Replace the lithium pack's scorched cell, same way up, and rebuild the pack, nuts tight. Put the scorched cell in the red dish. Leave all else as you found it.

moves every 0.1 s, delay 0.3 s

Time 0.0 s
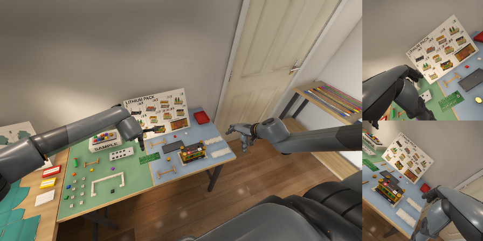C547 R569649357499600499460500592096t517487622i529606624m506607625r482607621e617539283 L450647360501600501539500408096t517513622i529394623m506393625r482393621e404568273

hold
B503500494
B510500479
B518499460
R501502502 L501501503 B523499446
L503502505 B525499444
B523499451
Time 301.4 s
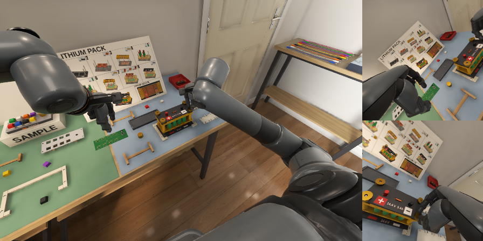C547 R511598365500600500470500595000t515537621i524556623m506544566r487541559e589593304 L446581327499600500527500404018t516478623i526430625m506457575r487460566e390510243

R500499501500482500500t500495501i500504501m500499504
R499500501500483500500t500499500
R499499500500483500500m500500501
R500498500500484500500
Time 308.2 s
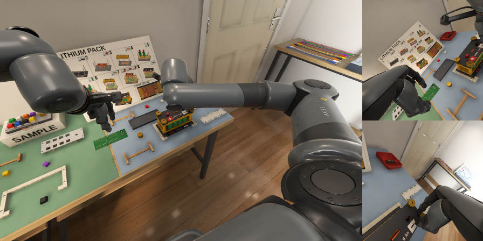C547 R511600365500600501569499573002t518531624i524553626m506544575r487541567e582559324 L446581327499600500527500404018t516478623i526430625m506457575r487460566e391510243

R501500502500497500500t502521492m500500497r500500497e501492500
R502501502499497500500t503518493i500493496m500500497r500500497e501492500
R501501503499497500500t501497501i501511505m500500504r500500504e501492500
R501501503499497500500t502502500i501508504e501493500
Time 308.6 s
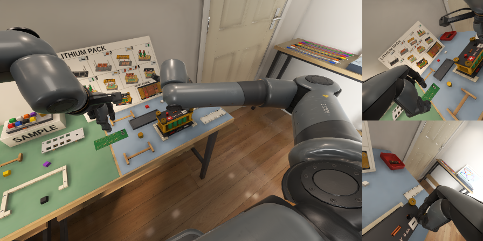C547 R510600366500600501566499575000t516538622i523542620m506544572r487541564e582556325 L446582327500600500528500404018t516478623i526430625m506457575r487460566e391510243

Rt503505499i501505502m500500502r500500503
Rt501503500i500503502m500500501r500500501
R501501500500499500500t502510498i500497499m500500499r500500499
Rt501507498i500499499m500500498r500500498
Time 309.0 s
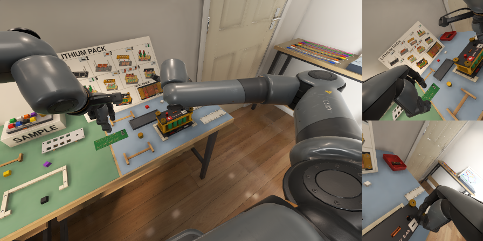C547 R509600367500600501564500577000t516535623i524548623m506544574r487540565e582552325 L446582327499600500527500404018t516478623i526430625m506457575r487460566e390510243

R501500500500500500500t501508498i500498499
Rm500500498r500500498
hold
hold
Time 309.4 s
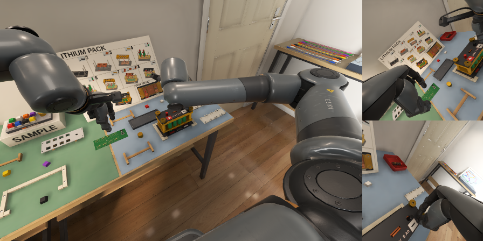C547 R509599366500600501563500578000t516536624i524548623m506544573r487541565e582552325 L446581327499600500527500404018t516478623i526430625m506457575r487460566e390510243

hold
R500501501m500500499
R499498500
R497493499e498491502
R497488499t501504499i500501500m500500499r500500499e499484501
R498486499r500501498e500483500
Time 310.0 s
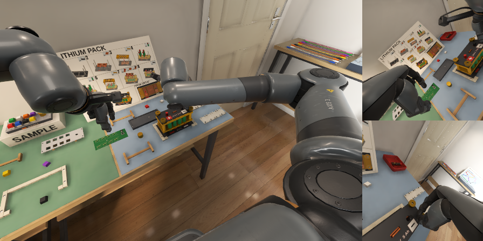C547 R509599367500600501564499577000t516536624i524548623m506544571r487540563e582552325 L446581327499600500527500404018t516478623i526430625m506457575r487460566e390510243

R500491499i500499500m500500499e501488499
hold
hold
hold
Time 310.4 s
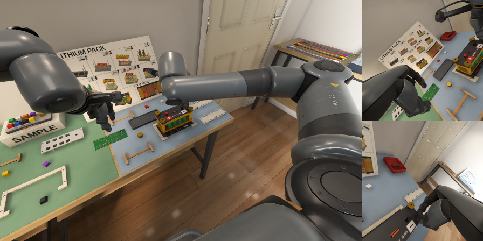C547 R508595366500600501563499577000t516538623i524550624m506544570r487541562e581547325 L446581327499600500527500404018t516478623i526430625m506457575r487460566e390510243

R505501497500496500500
R509502495499491500500t501498500i500504501m500500501r500499501
R508501497499486500500t501490500i501513501m500500504r500499503
R503500499500481500500t501485501i502519501m500500505r500499505
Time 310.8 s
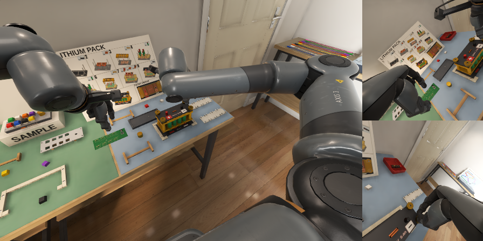C547 R509593366500600501563500578000t516539623i524550624m506544569r487541561e582544325 L446580327499600500527500404018t516478623i526430625m506457575r487460566e390510243

R501500501501472500500t500487500m500500504
R500500501500463500500
R500499501500459500500
R500499501501459500500t500499500e525483473
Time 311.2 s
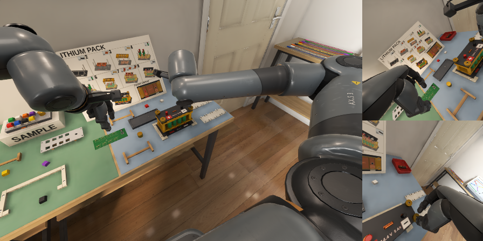C547 R511594365500600500546500589005t517531623i525561625m506544573r487540564e588543321 L446580327499600500527500404018t516478623i526430625m506457575r487460566e390510243

R500499501501458500500
R500500501500458500500
R500500501500459500500
R499499502500460501500
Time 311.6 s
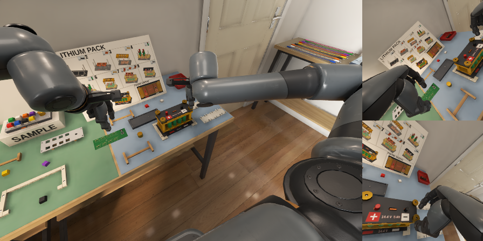C547 R511594365501600500490500599017t517523623i526569625m506544575r487540566e600538311 L446580327499600500527500404018t516478623i526430625m506457575r487460566e390510243

R499499501500468501500
R499499501500477501500
R500500501500487500500
R500500500500494500500
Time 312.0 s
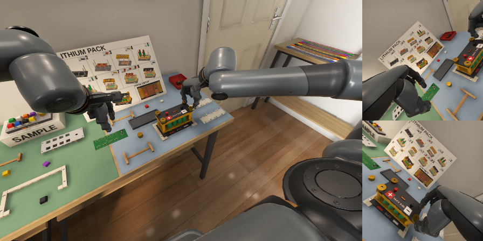C547 R511595366501600500434500575018t517523623i526569625m506544575r487540566e605534303 L446581327499600500527500404018t516478623i526430625m506457575r487460566e390510243

hold
hold
hold
hold
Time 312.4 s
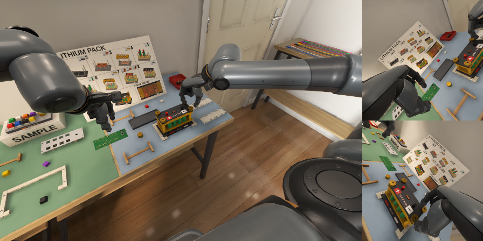C547 R511594366500600501419500558018t517523623i526569625m506544575r487540566e605533303 L446581327499600500527500404018t516478623i526430625m506457575r487460566e390510243

hold
R501506500
R502512500499500500500
R502514499
R502512499
R501507500
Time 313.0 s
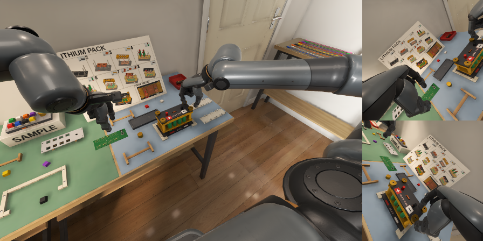C547 R511595366500600500419500558018t517523623i526569625m506544575r487540566e605534303 L446581327499600500527500404018t516478623i526430625m506457575r487460566e390510243

R500503500499501500500
hold
R500500500500500500500
Ri500501500
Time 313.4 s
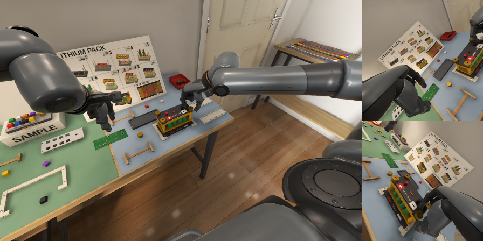C547 R512600366500600499419500558018t517523623i526569625m506544575r487540567e605535303 L446581327499600500527500404018t516478623i526430625m506457575r487460566e390510243

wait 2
R500500500500499500500t500505500i499494500
R500500500500498500500
Ri499494500
Rt500504500i499494499
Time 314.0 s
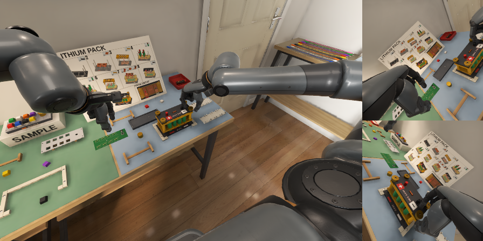C547 R512600366500600499419501558018t517523623i526570625m506544575r487540567e605535303 L446581327499600500527500404018t516478623i526430625m506457575r487460566e390510243

Ri499494499
R500500499500501500500t500503500i500496500
R500500499500503500500t500503499i499495499
R501500500500507500500t501512496i499487495m500500498r500500498
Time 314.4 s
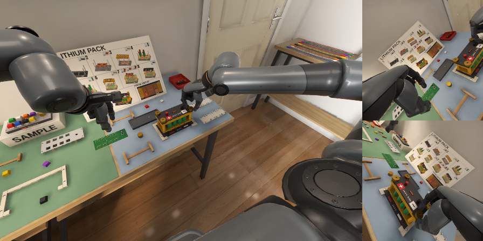C547 R512600366500600499418500557009t517528623i525562625m506544575r487540567e605535304 L446581327499600500527500404018t516478623i526430625m506457575r487460566e390510243

R501500500500512500500t502520493i498479491m500500497r500500497
R501500499500517500500t503522493i498478490
R501500499500523500500t504522493i498478490m500500497r500500497
R501500500500526500500t506521493m500500497r500500497
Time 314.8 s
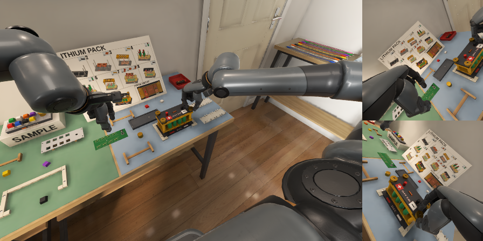C547 R512600366500600499423500563006t516530623i525561625m506544574r487540566e605535303 L446581327499600500527500404018t516478623i526430625m506457575r487460566e390510243

R501500500500525500500i498478490m500500497
R502500500500521500500t509521493m500500497r500500497
R502500500500513500500
Rt510521493m500500497r500501497
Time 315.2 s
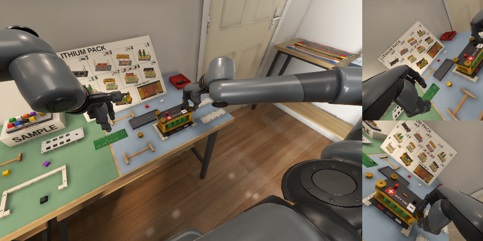C547 R512600365499600499448501586004t512532622i525560624m506544570r487540562e605536304 L446581327499600500527500404018t516478623i526430625m506457575r487460566e390510243

hold
Rm500500497r500501498
R501500500
hold
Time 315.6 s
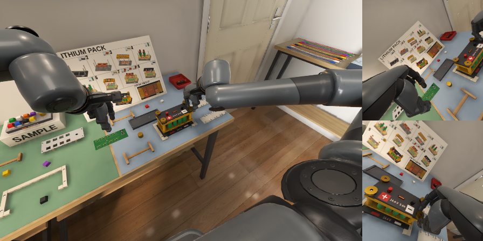C547 R512600365499600499462500593004t512532623i525560624m506544566r487541559e604538306 L446581327499600500527500404018t516478623i526430625m506457575r487460566e391510243

Rt511521493i498478490m500501499r500501499
hold
Rt509518494i498481492 Lt500502500i500498500
Rt503508498i499492497 Lt501507500i501492500
R502499500t499500500i500501500m500499501r500499501 Lt500513500i501487500
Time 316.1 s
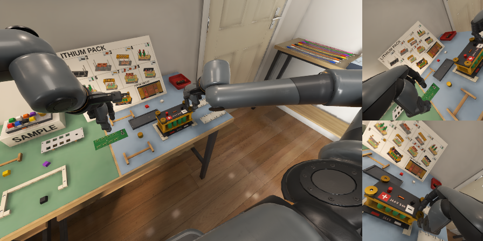C547 R512600365499600499462500593004t513531623i525560624m506544564r487542557e604538306 L446581327499600500527500404018t516478623i526430625m506457575r487460566e390510243

Rt499499500 Lt500513500i501487500
Rt500498500i500501500
Rt500498500i500501500
Rt500496500i500503500
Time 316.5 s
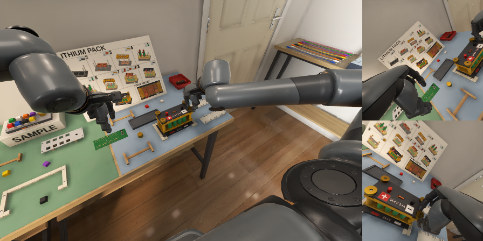C547 R512600365499600499462500593006t513531623i525561625m506545564r486542557e604538306 L446581327499600500527500404028t517484623i526423625m506457575r487460566e390510243

Rt502490500i501510499m500500505r500499504
Rt503485500i502518499m500499507r500499505
R499500500t503482501i502518500m500499507r500499506
Ri501513500m500500505r500500505
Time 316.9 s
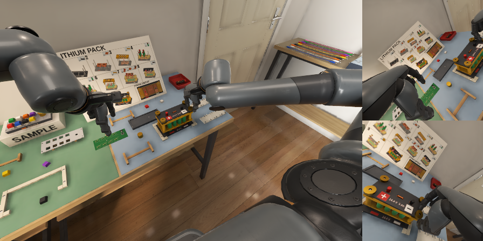C547 R512600365499600499462501593010t512528623i525564625m506544564r487542557e604538305 L446581327499600500527500404040t516492623i527415625m506457575r487460566e390510243

R499500500t501492500i501511500m500501504r500500504
Rt501497500i501512501 L499500500
Ri501512500
Ri501512500r500500501
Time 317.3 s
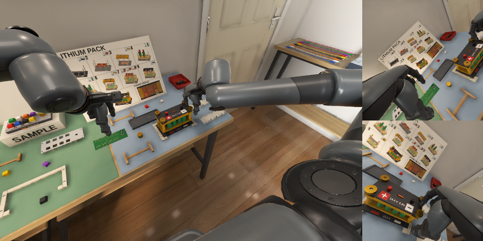C547 R512600365499600499462501593034t516510624i526577624m506543572r487540564e604538306 L446581327499600500527500404041t516493623i527415625m506457575r487460566e390510243

Ri501511499
hold
Ri501510499
R499499502
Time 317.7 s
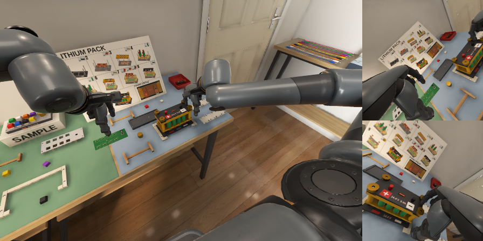C547 R512600365499600499462500593040t516507624i527583625m506544575r487540566e604538306 L446581327499600500527500404041t516493623i527415625m506457575r487460566e390510243

R500492502i501509500
R503483502 L500500501
R514478505500498500500
R527479508500495500500i500501500
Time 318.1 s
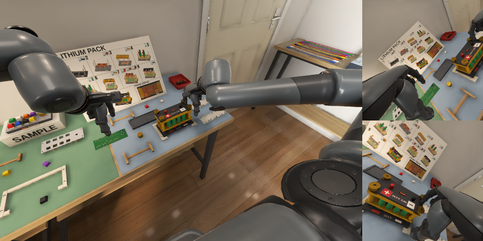C547 R512600365499600499462501593042t516507624i527586625m506544575r487540567e604538306 L446581327499600500527500404041t516493623i527415625m506457575r487460566e390510243

R538480510500494500500i499494500
R544480511500493500500i499492500 L501500500
R544480512500493500500
R540481511500494500500
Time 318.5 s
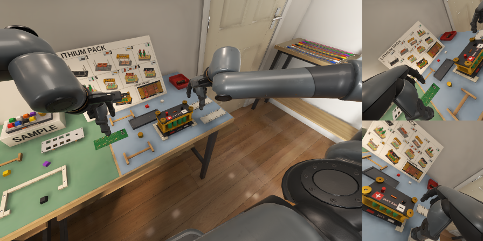C547 R519592367500600499459501591045t516507624i528593625m506544575r487540567e607532299 L446581327499600500527500404041t516493623i527415625m506457575r487460566e390510243

R532486509500495500500
R524490507500496500500
R514494503
R506497501500499499500
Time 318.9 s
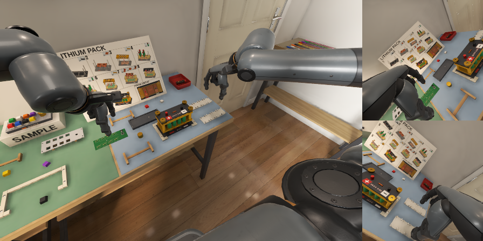C547 R537584372499600499450501587042t516507624i527586625m506544575r487540567e611524286 L446581327499600500527500404041t516493623i527415625m506457575r487460566e390510243

hold
hold
R500500500
hold
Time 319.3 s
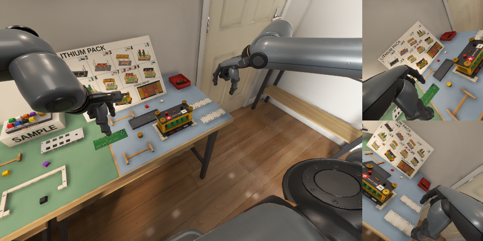C547 R544581374499600499447500585041t516507624i527585625m506544575r487540567e612522283 L446581327499600500527500404041t516493623i527415625m506457575r487460566e390510243

hold
hold
hold
hold
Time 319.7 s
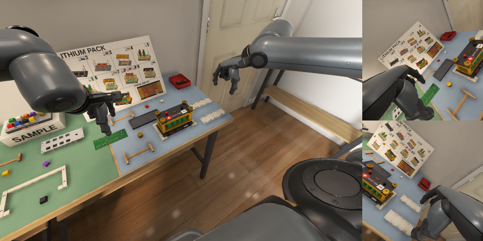C547 R544581374500600499447501585041t516507624i527585625m506544575r487540567e612522283 L446581327499600500527500404041t516493623i527415625m506457575r487460566e390510243

hold
hold
hold
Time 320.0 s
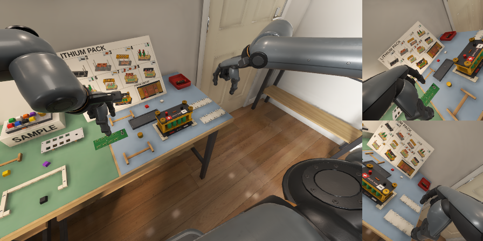C547 R544581374500600499447501585041t516507624i527585625m506544575r487540567e612522283 L446581327499600500527500404041t516493623i527415625m506457575r487460566e390510243

hold
R500500500
done
